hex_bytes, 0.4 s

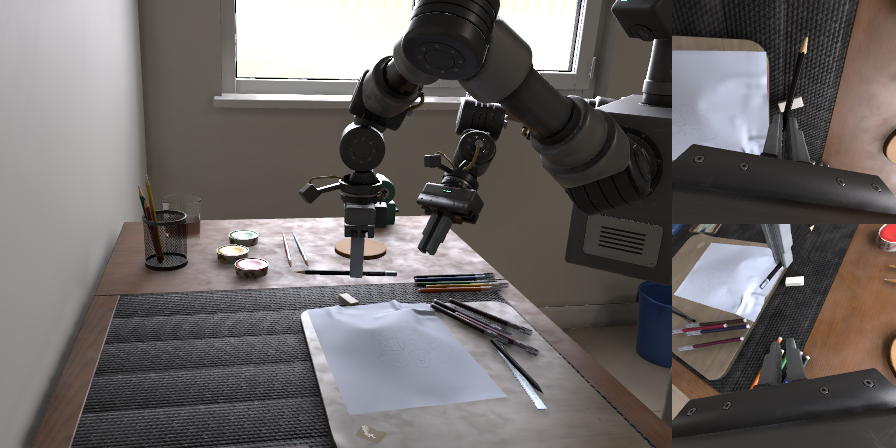R 183 393 1110, -44 73 -53, -73 6 69, 8. L 48 399 1004, 0 100 0, 1 0 100, 7. Camera 469, 1 31 95, 100 -4 0

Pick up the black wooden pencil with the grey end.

537A7C5E561C6429AEB9D752C8F7B67F77F73F2F7B
